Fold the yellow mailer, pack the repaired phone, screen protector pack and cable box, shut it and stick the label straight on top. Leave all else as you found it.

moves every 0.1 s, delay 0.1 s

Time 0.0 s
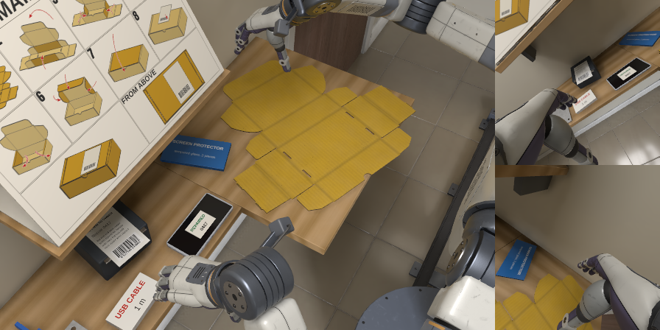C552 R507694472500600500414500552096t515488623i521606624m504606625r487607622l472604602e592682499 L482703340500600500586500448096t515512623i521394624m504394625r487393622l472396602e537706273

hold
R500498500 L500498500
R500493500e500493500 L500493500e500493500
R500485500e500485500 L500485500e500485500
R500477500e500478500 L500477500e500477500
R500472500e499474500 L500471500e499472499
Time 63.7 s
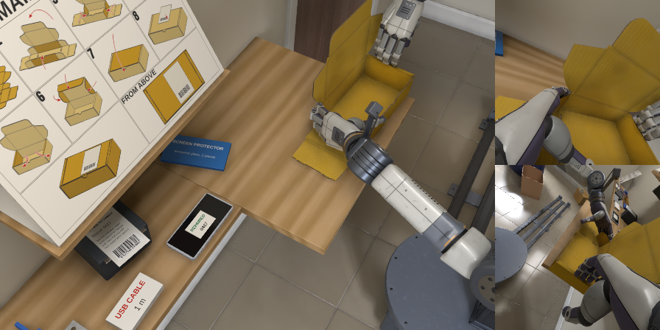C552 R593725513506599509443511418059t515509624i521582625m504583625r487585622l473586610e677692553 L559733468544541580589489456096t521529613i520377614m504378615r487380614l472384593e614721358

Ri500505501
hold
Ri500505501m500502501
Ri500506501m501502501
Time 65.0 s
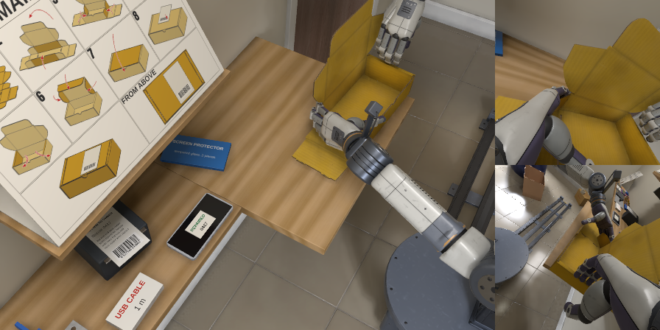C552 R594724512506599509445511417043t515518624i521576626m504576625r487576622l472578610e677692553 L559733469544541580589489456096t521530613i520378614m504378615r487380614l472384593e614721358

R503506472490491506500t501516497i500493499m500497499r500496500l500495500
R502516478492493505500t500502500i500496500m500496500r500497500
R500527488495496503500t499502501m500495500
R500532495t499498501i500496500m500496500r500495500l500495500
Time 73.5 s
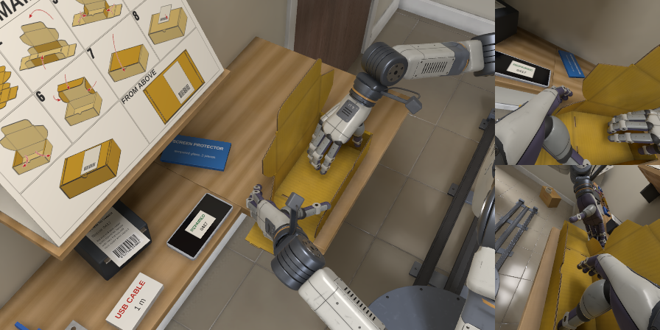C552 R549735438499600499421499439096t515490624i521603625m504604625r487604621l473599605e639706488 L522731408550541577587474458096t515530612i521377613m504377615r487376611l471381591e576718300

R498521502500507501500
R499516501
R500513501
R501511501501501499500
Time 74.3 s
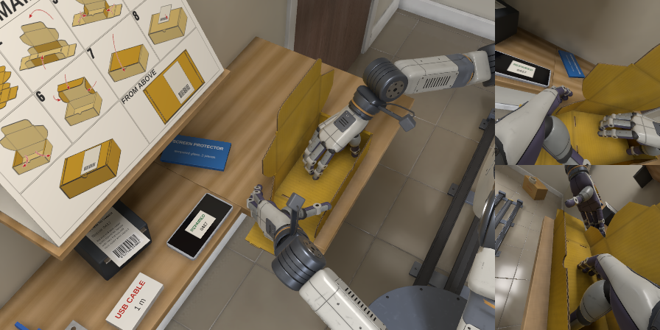C552 R548743438497600499415497447096t515488623i521603625m505602624r487604621l473599605e643709484 L522731407550541577587474458096t515530612i521377613m504377615r487376611l471381591e576718300

Rt501505501
hold
Rt501505502 L498501501
Rt501506502m499502502
L498501501
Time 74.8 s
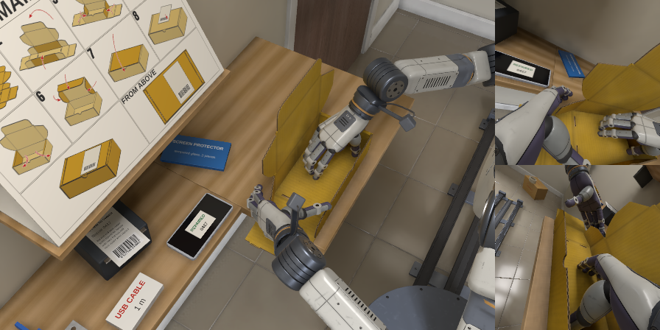C552 R548742438497600499415497447096t515488623i521603625m504603625r487604621l473599605e643709484 L522730407550541577587474458096t515530612i521377613m504377615r487376611l471381591e576718300

Rt501506502
Rt501506502
Rt501507502m498502501
L503501496
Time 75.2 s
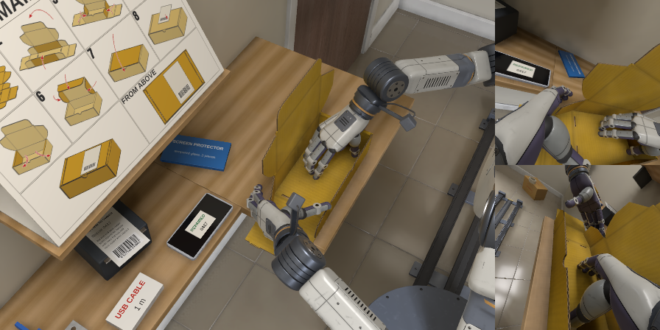C552 R548742438497600499415497447096t515489623i521603625m505603626r487604621l473599605e643709484 L522731408550541577587474458096t515530612i521377613m504377615r487376611l471381591e576718301

L512502488
Rt502507502 L522502485
L529501490
L530500502
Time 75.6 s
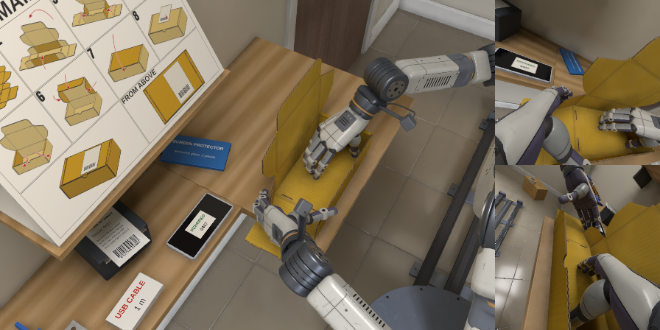C552 R548742438497600499415497447096t515490624i521603625m504603626r487604621l473599605e643709485 L527731404549541577587474458096t515530612i521377613m504377615r487376611l471381591e580717297

L529500513
Rm498503500 L523500522
L515501528i501502501
Rt502507502 L505502531i501503502
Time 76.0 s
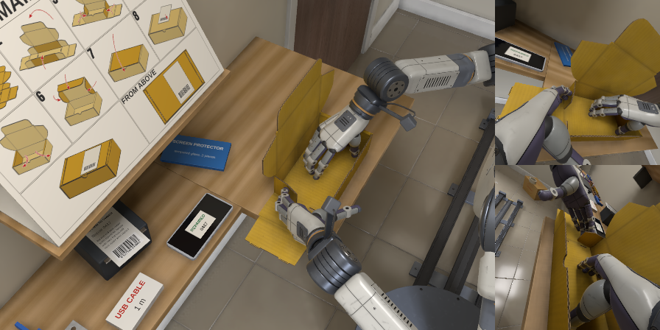C552 R548742438497600499415497447096t515490624i521603625m504603625r487604621l473599605e643709485 L538731407549541577587474458096t515530612i520375612m504377614r487376611l471381591e589717297

R500510501500500498500 L496502531
L493501524
L494501513
Rt503507502 L498501497
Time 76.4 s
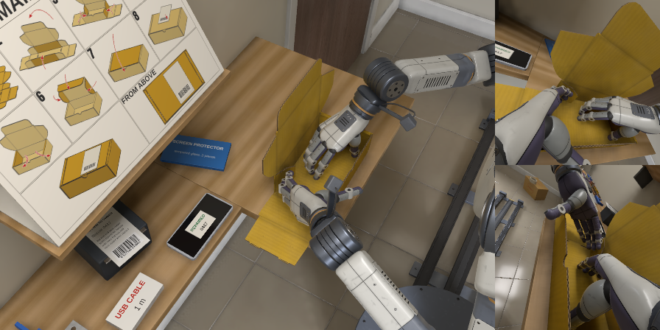C552 R548742438497600499415497447096t515490624i521603625m504604625r487604621l473599605e643709485 L539731418550541577587474458096t515530612i521379614m504377614r487376611l471381591e588722307

Rm499502501 L501500481
L501499469t500493505i500511508m500512509r500513508l501512510e509488471
L498498465t500489507m500512508
L494497465t500489506i500513508m500513508r500513508l500512509
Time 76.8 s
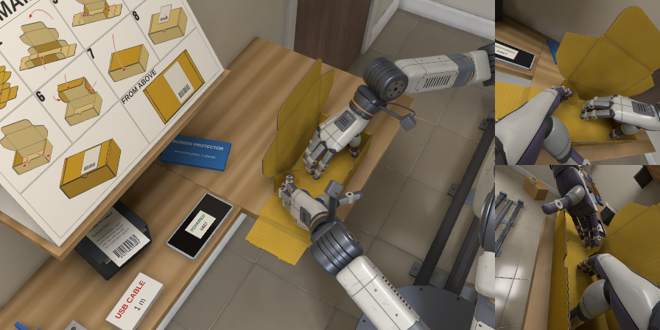C552 R548742438497600499415497447096t515490624i521603625m504604625r487604621l473599605e643709485 L539731412549541577587474458096t515529613i521380615m504378616r487378612l472383592e589720302

L491497465t501493504i500515505m500514504r500511505l500512507
L492498472501501502500t500496503i500514504m500512503r500511503l500510506
Rt502508502 L494499483502503507500t500496503i500510502m500511502r500510501l500511505
L496499492504505511500t500493503i500512500m500513500r500513500l500512503
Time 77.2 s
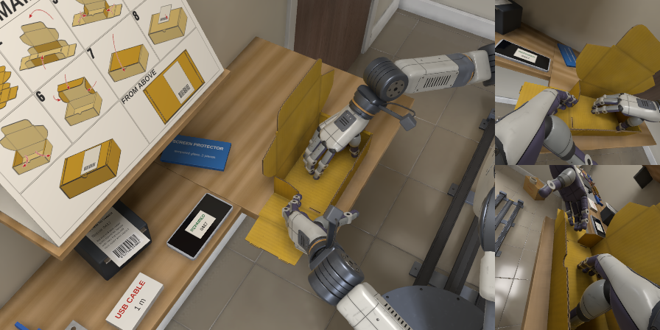C552 R548742438497600499415497447096t515490624i521603625m504603625r487604621l473600605e643709485 L537729399549541577587475457096t515518620i521399625m504397625r488395621l473403606e589713290

L496499496504506512500t500485503i500512500m500512500r500512500l500509502
L496499496504506512500t500486502i500512500m500512500r500513500l500515501
L497499497504505512500t500487501i500513500m500512500r500513500l500513500
Rt503508502 L497499496504505512500t500487500i500513500m500512500r500512500l500512500
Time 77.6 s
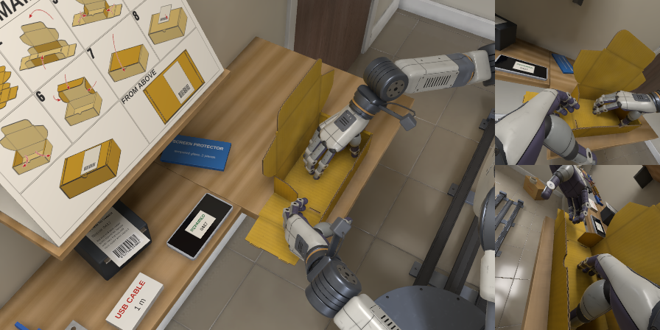C552 R548742438497600499415497447096t515490624i521603625m504604625r487604621l473600605e643709485 L536729396548545575586491450077t515504624i521413625m504411625r488410621l473416609e587710285

L497499496504505512500t500487500i500512500m500512500r500512500l500504500
L496499496504506512500t500488500i500505500m500512500r500512500l500503500
L497499496504506512500t500488500i500505500m500505500r500505500
L497498496504505512500t500488500i500504500m500505500r500505500
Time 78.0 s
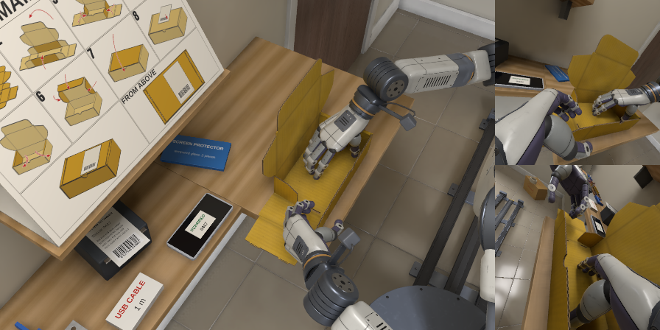C552 R548742438497600499415497447096t515490624i521603625m504604625r487604621l473600605e643709485 L535728395546549574583508444048t515490624i521427625m504426625r488425621l473427609e586708283

Rt502507501m498501500 L497498496504505512500t500493500i500501500m499500500r500502500
Rt502506501 L497499496504505512500t501492499i500505499m500505499
L497499496504506512500t500496500i500501500m500501500
Rt502505501 L497499496504506512500t501491498i500505499m500503499
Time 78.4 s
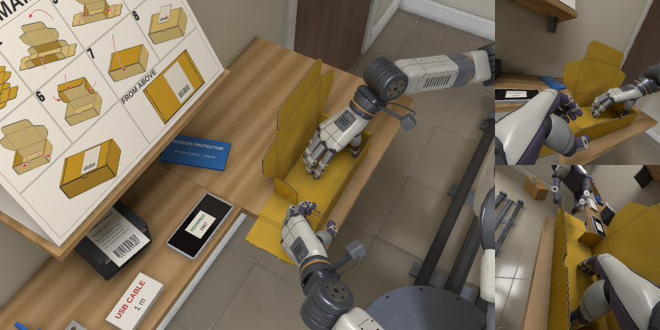C552 R548742438497600499415497447096t515490623i521603625m504604625r487604621l473600605e643709485 L534727393543552574576524439034t515479624i521430625m504430625r488430621l473428609e587707282

L497499496504505512500t501480495i500510498m500505499
Rm499501501 L497499496504505512500t500497500i500501500m500501500
L498499496504505512500t499506502i500496501m500498501
L497499496504506512500
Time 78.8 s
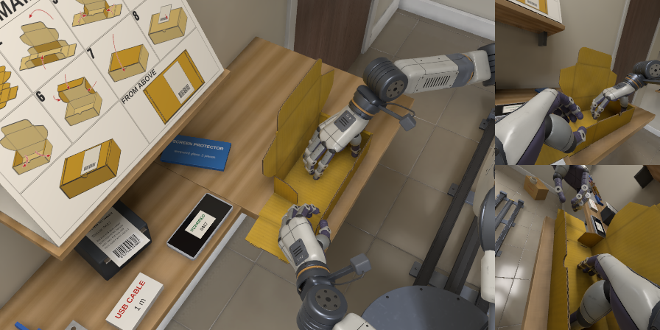C552 R548742438497600499415497447096t515489623i521603625m504603625r487604621l473600604e643709485 L534727391539555574566539436013t516464621i521438624m504435624r488430621l473428609e588709284

L497499496504506512500i500496501
L497498496503505512500
Rm499501502 L497499496503505512500
L497499496504506512500
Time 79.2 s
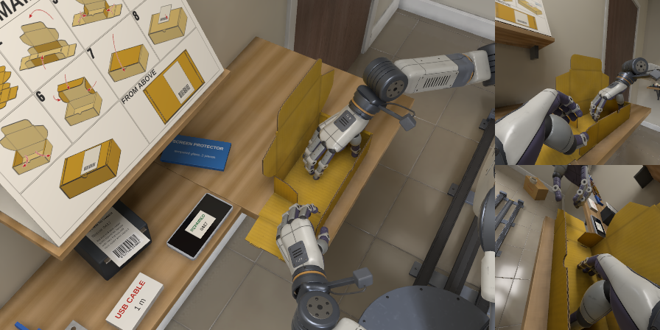C552 R548742438497600499415497447096t515489623i521603625m504603625r487604621l473601604e643709485 L533726389535557574554553434030t515475624i521431626m504431625r488430621l473428609e590710286

L497499496504506512500
L497499496504506512500
L497499496504505512500
L497499496504505512500
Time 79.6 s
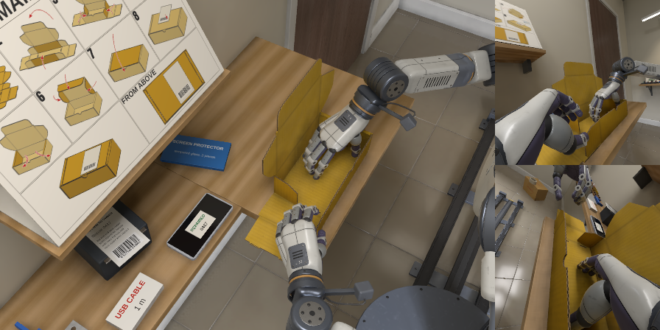C552 R548742438497600499415496447096t515489623i521603625m504603626r487604621l473601604e643709485 L532725387531559575539564433030t515476624i521431626m504431625r488430621l473428609e590712288

L497499496504505512500
Rm498502500 L497499496504506512500
L497499496504506512500
L497499496504506512500
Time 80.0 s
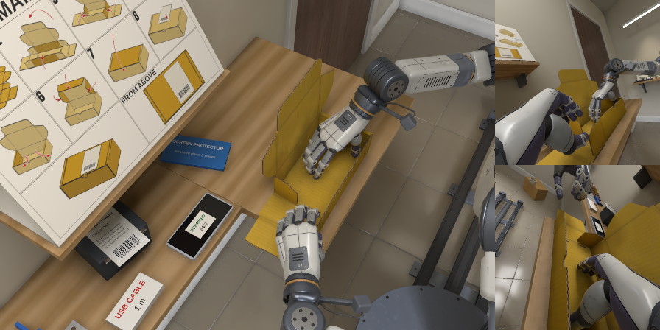C552 R548742438497600499415496447096t515489623i521603625m504603626r487604621l473601604e643709485 L532725386527559576523573435030t515476624i521431626m504431625r488430621l473428609e589713290

L497500496503505512500
L497499496503505512500
L497499496504506512500
L497499496504506512500
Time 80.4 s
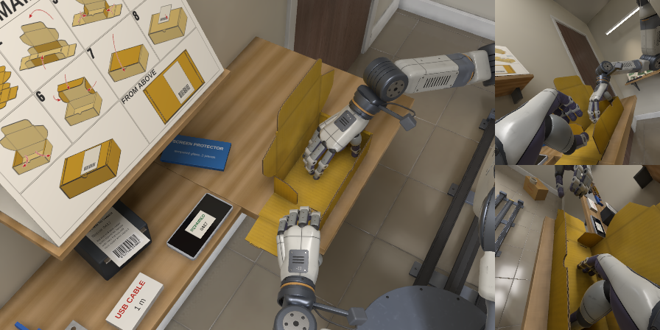C552 R548742438497600499415497447096t515489623i521603625m504603625r487604621l473601604e643709485 L531724384522560577505578438030t515476624i521431626m504431625r488430621l473428609e587714291

L497500496504506512500
L504505506503504510500
L518514523
L521519536500502501500
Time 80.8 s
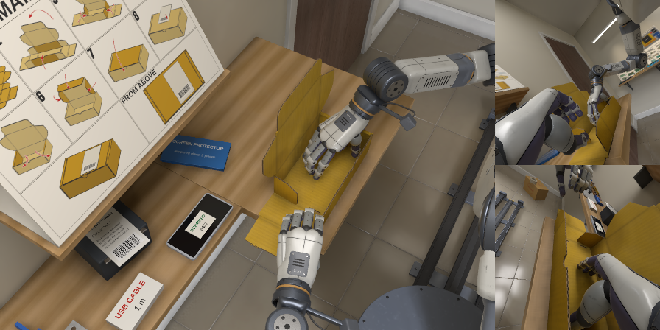C552 R548742438497600499415497447096t515489623i521603625m504603625r487604621l473601604e643709485 L531724383518559579488581442030t515476624i521431626m504431625r488430621l473428609e586715293

L508516539500503500500
L489510536501506500500
L479505536502508499500
L482502537502510499500
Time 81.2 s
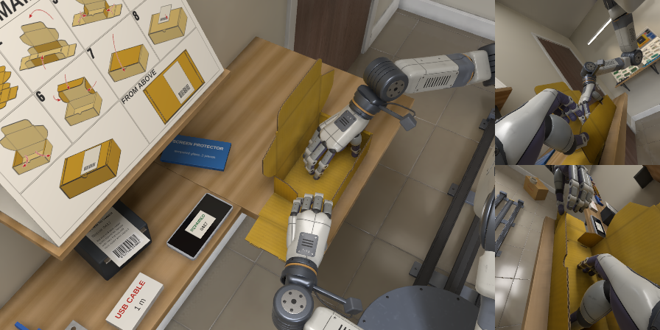C552 R548742438497600499415497447096t515490623i521603625m504604625r487604621l473601604e643709485 L535729397521558579485581444030t515476625i521431626m504431625r488430621l473428609e584719302

Rm499502501 L493500540502510499500
L508500539501510499500
L521501534501510499500
L528501523501508500500
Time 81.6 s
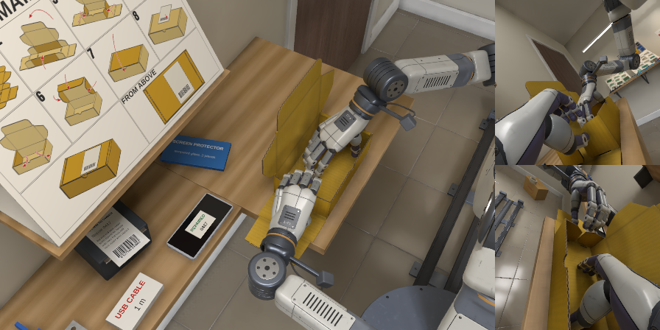C552 R548742438497600499415497447096t515489623i521603625m504603625r487604621l473601604e643709485 L533730411532556576479583449031t516477625i521431626m504431625r488430621l473428609e572723314

L530501513t499499500
Rt502505501 L518500503
L497499495
L479497490t501498499
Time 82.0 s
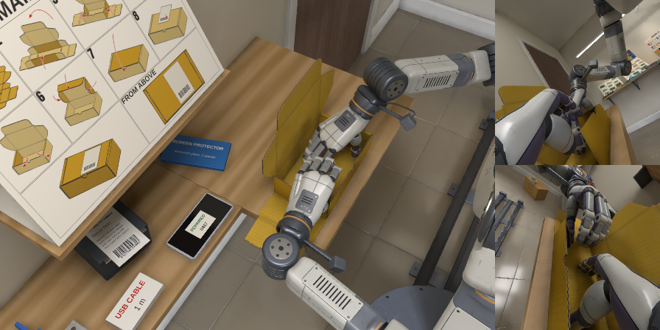C552 R548742438497600499415497447096t515490623i521603625m504604625r487604621l473601604e643709485 L543730417538555574475583451031t514476625i521431626m504431625r488430621l473428609e574724316

Rm499501500 L471497487
L472498485
L474499483500500499500t501500500
L479499486t501501501
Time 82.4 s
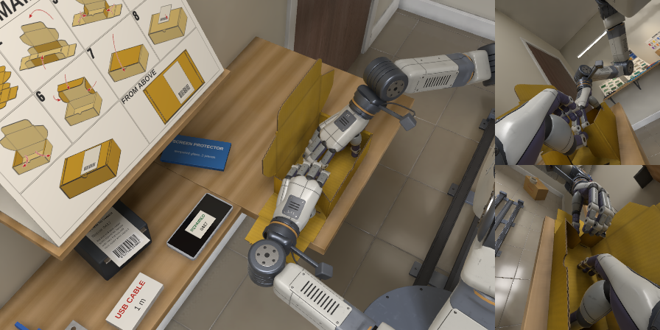C552 R548742438497600499415497447096t515490623i521603625m504604625r487604621l473601604e643709485 L535728412537555575475583451029t514474624i521431626m504431625r488430621l473428609e569723315

hold
Rm499500501
hold
hold
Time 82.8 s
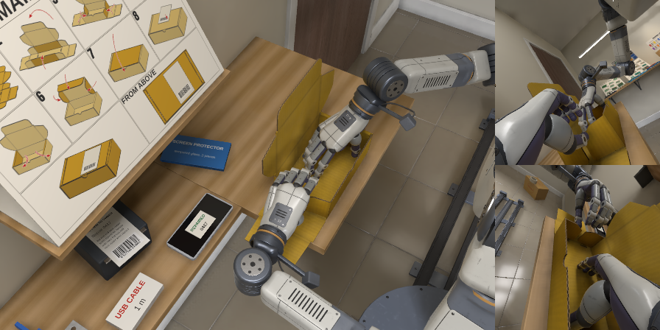C552 R548742438497600499415497447096t515490623i521603625m504604625r487604621l473601604e643709485 L530728408538555575475584451030t515476625i521431626m504431625r488430621l473428609e566722314

hold
L486504484497502502500
L474507467494504503500e476488482
L465511455492505504500
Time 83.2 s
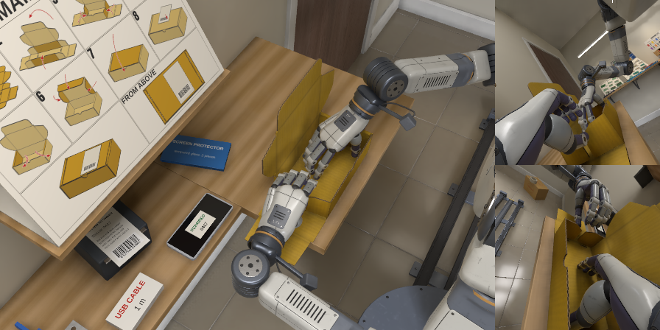C552 R549742439497600499415497447096t515490623i521603625m504604625r487604621l473601604e643709485 L527729405538557573473582450030t515476625i521431626m504431625r488430621l473428609e565721314

Rm499499501 L467514454493505503500
Rm499499502 L468517455495504502500
L471521457
L479527469
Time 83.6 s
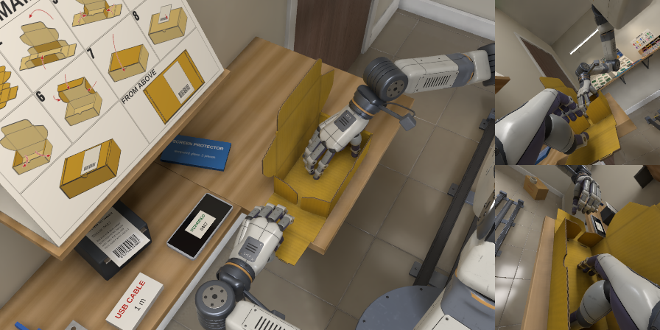C552 R548742438497600499415497447096t515490623i521603625m504604625r487604621l473601604e643709485 L515734387539564566467577445030t515475625i521431626m504431625r488430621l473428609e555716306

L488530483
L499524502
L507513514
Rm498499501 L511503521
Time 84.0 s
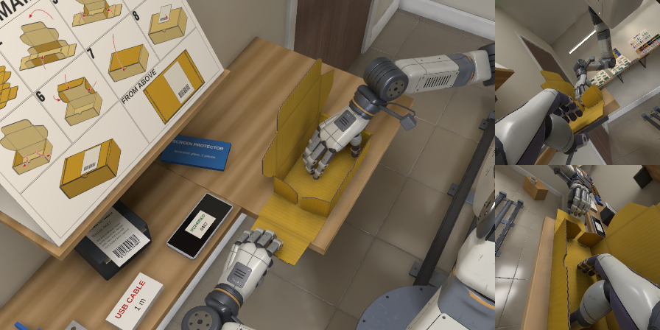C552 R548742438497600499415497447096t515490623i521603625m504604626r487604621l473601604e643709485 L512743382540564566467577445030t515476625i521431626m504431625r488430621l473428609e552715307

L511497521
L511491521
L511486521
L511483520
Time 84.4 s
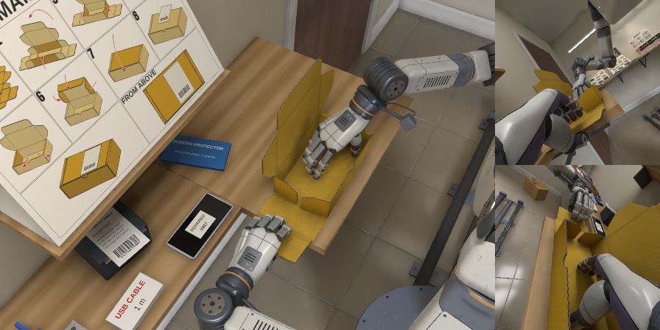C552 R548742438497600499415497447096t515490623i521603625m504604626r487604621l473601604e643709485 L517741390540564565467577445030t515476625i521431626m504431625r488430621l473428609e555717309

Rm499499500 L510481519e503501499
Rt501505500 L507478514
L504475510t500500499
L503473508
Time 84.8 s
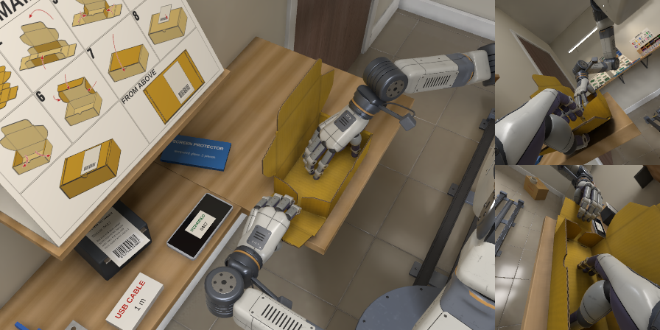C552 R548742438497600499415497447096t515490623i521603625m504604625r487604621l473601604e643709485 L521733396540565565467576445032t515478625i521431626m504431625r488430621l473428609e556717309

Rt501506501 L503472508t500497499
Rt501505501 L503470509t500496499
L505468512
Rm499498502 L509470518t500495500
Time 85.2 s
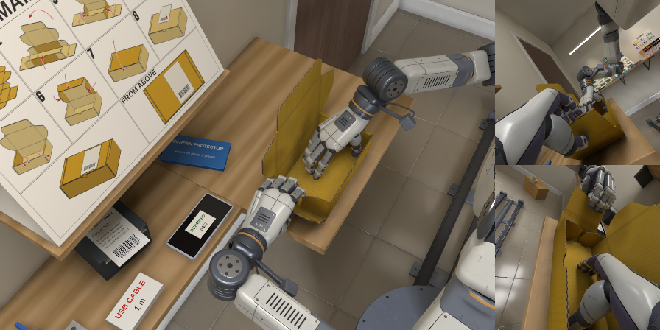C552 R548742438497600499415497447096t515489622i521603625m504604625r487604621l473601604e643709485 L522722399540564565467576445032t515478624i521431626m504431625r488430621l473428609e556717308

L513475524500500500500
L515484528t500496500
L515491529
L514498527
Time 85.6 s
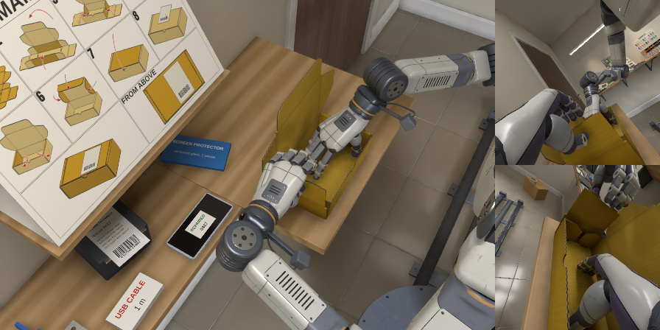C552 R548742438497600499415497447096t515489622i521603625m504603625r487604621l473601604e643709485 L528713408539565565467576445029t515475624i521431626m504431625r488430621l473428609e555717311

L512502524
L511506521
L509508516
L499506501
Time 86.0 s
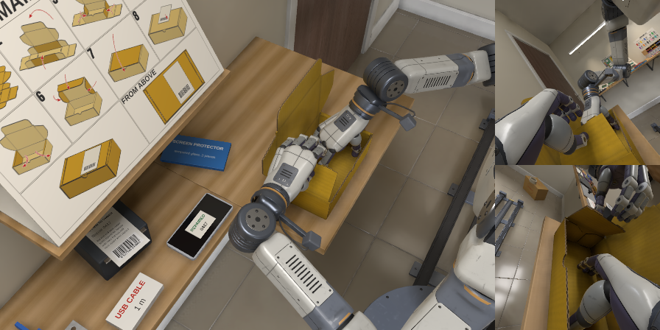C552 R548742438497600499415497447096t515489622i521603625m504603625r487604621l473601604e643709485 L533714416540565565467576445029t515475624i521431626m504431625r488430621l473428609e556719316

L488503483
L480501471
L478501467t500501500
L478501467t500502500
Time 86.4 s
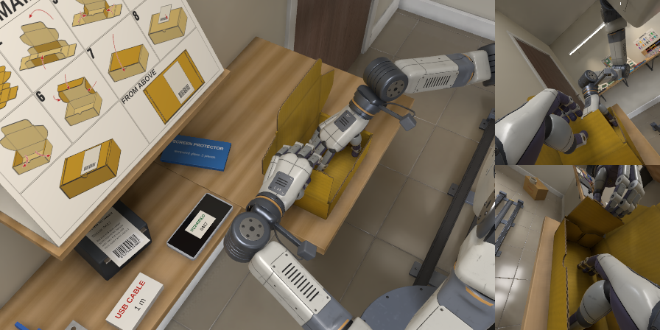C552 R548742438497600499415497447096t515489622i521603625m504603625r487604621l473601604e643709485 L529714410539565566467576445027t515473624i521431626m504431625r488430621l473428609e556719314

L479501468t500502500
L479501467t500502500
L477501464
L474502460
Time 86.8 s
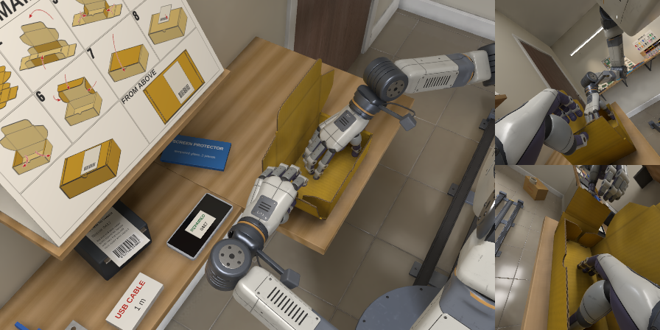C552 R548742438497600499415497447096t515489622i521603625m504604625r487604621l473601604e643709485 L521714397539564566467577445029t515475624i521431626m504431625r488430621l473428609e554716307

L473504459
L478516467
L484530478
L493544492
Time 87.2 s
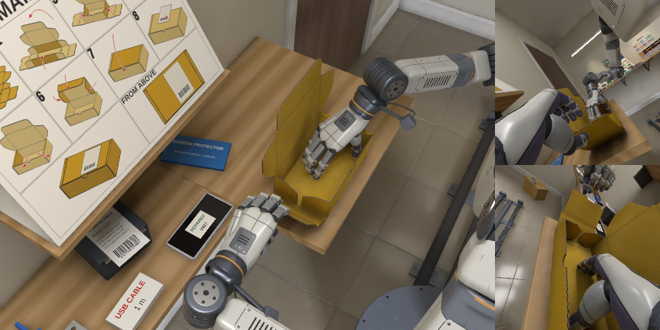C552 R548742438497600499415497447096t515489622i521603625m504603625r487604621l473601604e643709485 L512718382539564566467577445030t515476624i521431626m504431625r488430621l473428609e552712301

L499547501e502505508
Rm500498501 L501535504
hold
L499503501
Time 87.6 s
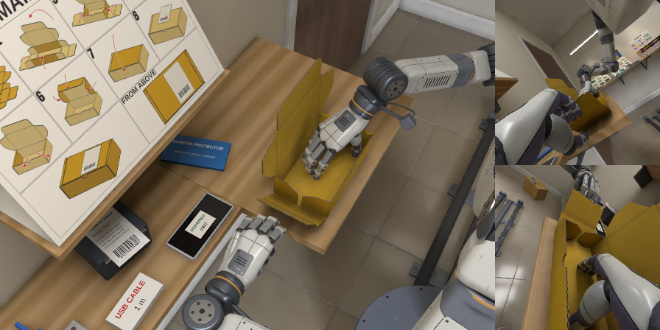C552 R548742438497600499415497447096t515489622i521603625m504603625r487604621l473601604e643709485 L512732382540564566467577445030t515476624i521431626m504431625r488430621l473428609e553714304

hold
Rm499498501
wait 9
Rt502505501
hold
hold
hold
hold
hold
hold
L505501513499500501500
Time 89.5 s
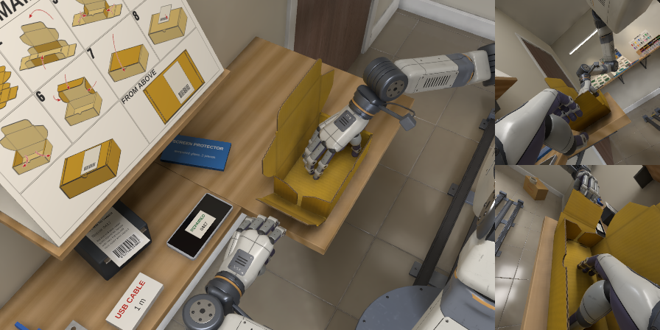C552 R548742438497600499415497447096t515489622i521603625m504603625r487604621l473601604e643709485 L512732382539564565467576445030t515476624i521431626m504431625r488430621l473428609e553714304

L512502526498500501500
L518501533498500501500
L517498532498500501500
L515495528
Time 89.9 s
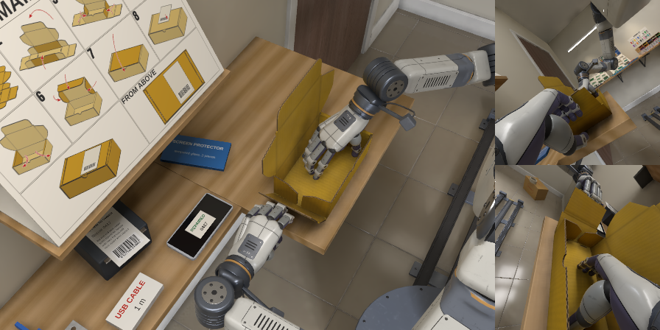C552 R548742438497600499415497447096t515489622i521603625m504603625r487604621l473601604e643709485 L517732391539566564466575443030t515476624i521431626m504431625r488430621l473428609e555715306

L514493526
L513492524
L512493522
L510495520m500499500
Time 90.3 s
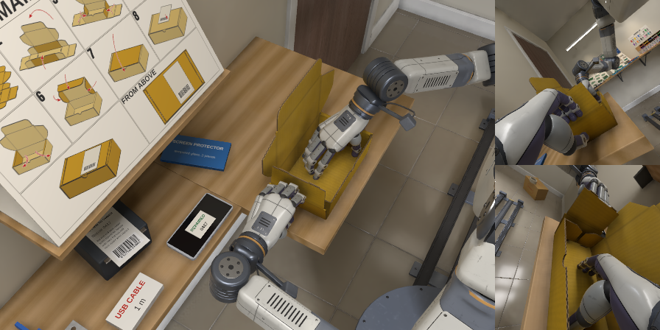C552 R548742438497600499415497447096t515489622i521603625m504603625r487604621l473601604e643709485 L523730400538567563465574442030t515476624i521431626m504431625r488430621l473428609e557717309

L510498519
L509500518
L508501516499500500500
Rm499498501 L507503515496500502500i500496500
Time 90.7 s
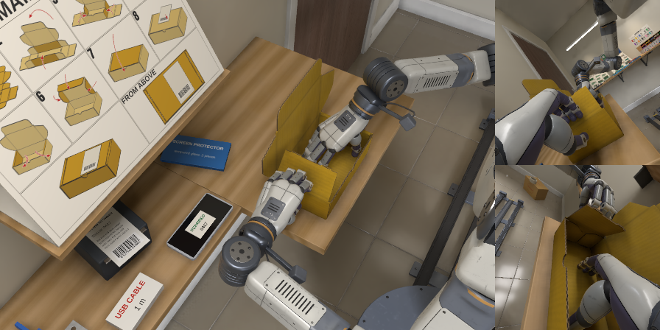C552 R548742438497600499415497447096t515489622i521603625m504603625r487604621l473601604e643709485 L527728406538567564465574443027t515476624i521435624m504432625r488430621l473428609e558719313

L507506515494500504500i500493501
L506509513491500505500i500491502
L503511508488500506500m500498501
Rt502505501 L501510505487500507500i500500501
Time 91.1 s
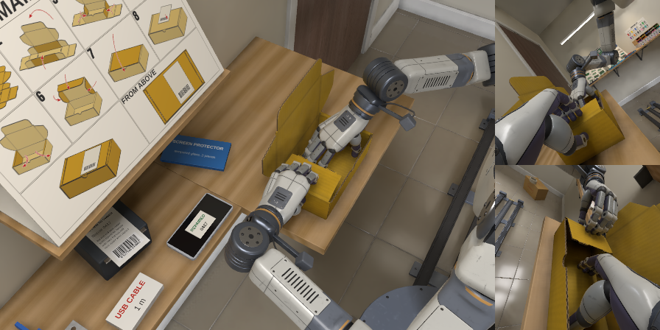C552 R548742438497600499415497447096t515489622i521603625m504603625r487604621l473601604e643709485 L529730411535574558462567437031t515476624i521429625m504430625r488430621l473428609e557719314

L500509503487500508500i500501499r500504500l500503500
L501508504487500508500i500502499m500501500r500500501l499500500
L500508504487500508500i500502499r500499500l500499500
L501510504487500507500i500502500m500502500
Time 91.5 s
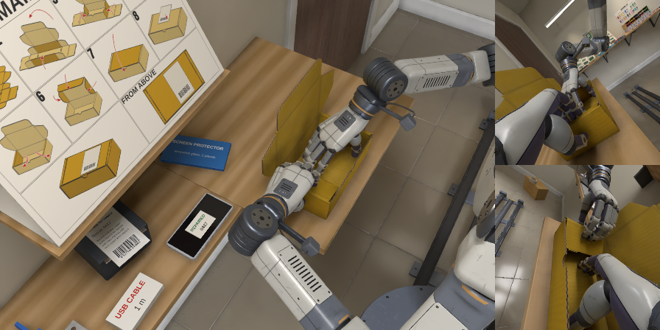C552 R548742438497600499415497447096t515490622i521603625m504603625r487604621l473601604e643709485 L530733412526586544455551427031t515476624i521430625m504429625r488431622l472430609e553717313

L500511503487500507500
L500511503487500507500m500502500
L500510503487500508500m500502500
L500509503487500508500i500502500
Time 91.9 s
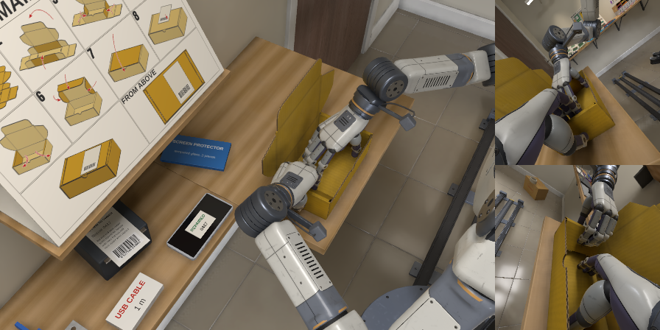C552 R548742438497600499415497447096t515490622i521603625m504603625r487604621l473601604e643709485 L530736412518594529451534420031t515476624i521430625m504430625r488430621l473428609e549716314

L500508503486500508500m500502500
L500506503487500507500i500502500m500502500
L500506502488500507500t500496500i500501500m500501500r500505500l500505500
L499505501491500505500i500499500
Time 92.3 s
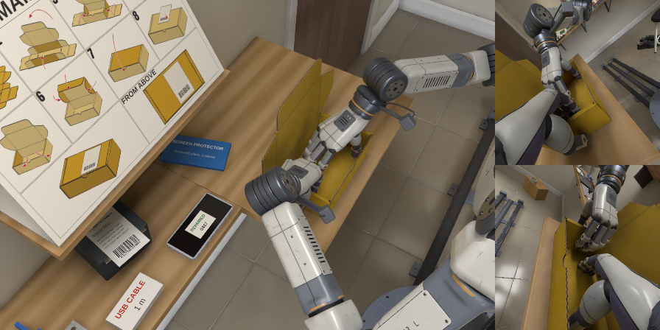C552 R548742438497600499415497447096t515490622i521603625m504603625r487604621l473601604e643709485 L530739413508599512449515415030t515476624i521431625m504431625r488430621l473428609e545714316

Rm499498502 L498503500495500503500m500499500l500505500
L497501499t501496499i500503499m500502499r500501500l500503500
L497500498501500499500t502483495i500511498m500506498r500503499
L497500497502500498500t503470488i499518495m500510497r500505499
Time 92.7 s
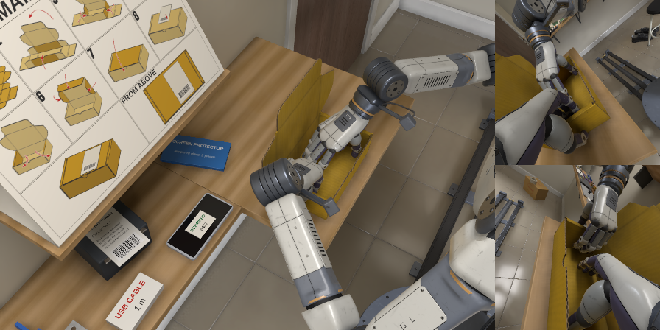C552 R548742438497600499415497447096t515490622i521603625m504603626r487604621l473601604e643709485 L530740412504600506448507415026t515472624i521431625m504431625r487433622l473434609e543713318

L497500497503499498500t504468486i499518494m500510497r500506498
L497499498504499498500t504469487i499518494m500510497r501506498l500502500
Rm499499501 L497498498506500497500i500519494m501511497r501507498
L497497498508500495500i500518494m501511497l500503500
